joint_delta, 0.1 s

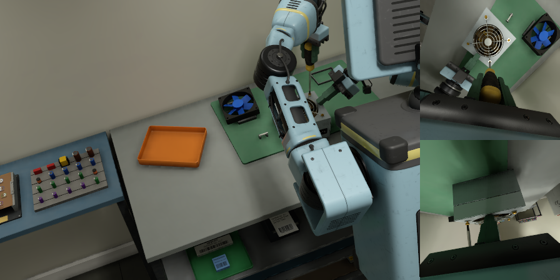R joints 82 24 -63 83 97 -58 -47, 552 21 113, 3 80 -60, -100 3 0, 0. L joints 130 4 -101 51 -70 93 161, 606 42 268, 0 -1 -100, 90 43 -1, 31. Torso joints 442. Base. Camera -572 575 1235, 69 -10 -71, -26 -96 -13

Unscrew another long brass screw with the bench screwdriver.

R500498495496495498502501 L506496505490501510466469 B500500500
